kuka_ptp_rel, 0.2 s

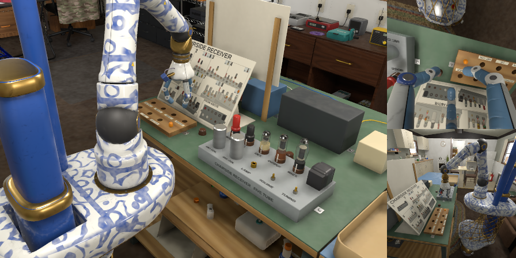R joints -47 19 -24 112 10 52 -55, 415 193 951, -1 -1 -100, 30 95 -2, 51, tips 0 -34 147, 29 17 147, -29 17 147. Torso joints 506. Base. Camera -355 -711 1528, 59 63 -51, 74 -67 3

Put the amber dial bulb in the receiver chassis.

PTP_REL {A1 -3.26, A2 4.77, A3 0.66, A4 -2.29, A5 2.54, A6 -2.07, A7 0.88}
GRIP(51.4)
